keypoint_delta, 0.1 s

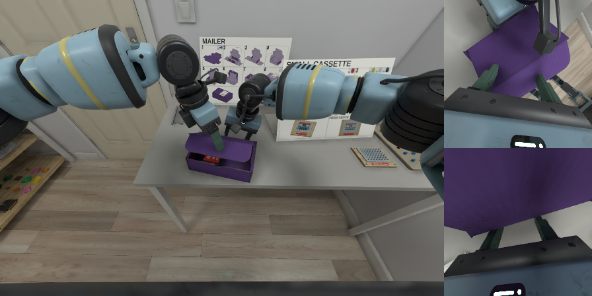R 53 398 406, -18 98 12, -95 -20 22, 65. L -28 296 304, 26 97 3, 50 -11 -86, 80. Base. Camera 451, 0 75 67, 100 0 0

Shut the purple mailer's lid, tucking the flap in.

R500500500500499500500499500 L500500500499501503503500495
